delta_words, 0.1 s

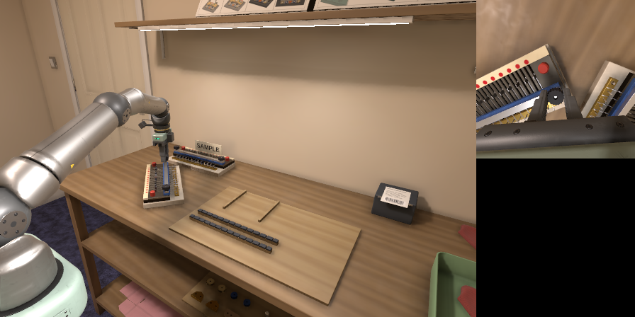R -318 470 1143, 0 100 0, 10 0 99, 26. Base. Camera 1343, 0 38 92, 100 0 0

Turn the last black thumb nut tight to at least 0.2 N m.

R cw 29 close 26 B500500500
